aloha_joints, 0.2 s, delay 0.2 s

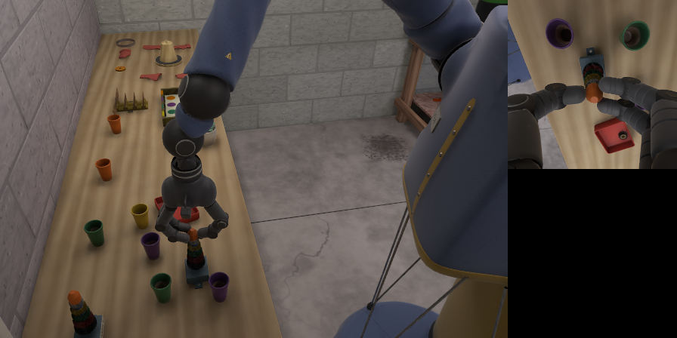R joints 133 -10 -138 106 -28 28 -165, 658 168 875, 1 -1 -100, 99 14 1, 14, tips 0 -19 159, 15 17 160, -15 17 160. Torso joints 576. Camera 431 787 1556, 12 -79 -60, -99 -15 1
[2.323, -0.174, -2.406, 1.843, -0.487, 0.495, -2.887, 0.09, 0.000, -0.019, 0.159, 0.015, 0.017, 0.160, -0.015, 0.017, 0.160, 0.576]

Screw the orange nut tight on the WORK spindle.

[2.312, -0.161, -2.391, 1.841, -0.514, 0.491, -2.943, 0.00, 0.000, -0.007, 0.152, 0.015, 0.007, 0.155, -0.015, 0.008, 0.155, 0.576]
